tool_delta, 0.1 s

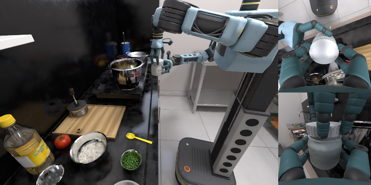R 110 328 810, -72 0 -69, -69 0 72, 71, tips 19 -42 130, 19 45 132, -19 45 131, -19 -43 131. L 104 272 808, 0 100 0, -46 0 -89, 62, tips 19 37 130, 19 -40 131, -19 -38 131, -19 35 131. Base. Camera 535, -3 54 84, 100 5 0

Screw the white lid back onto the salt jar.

R501500500500500500485t500531493i500453486m500453486r500546487 L500501501500500502485t499472494i502544486m502543486r502460486 B500500500
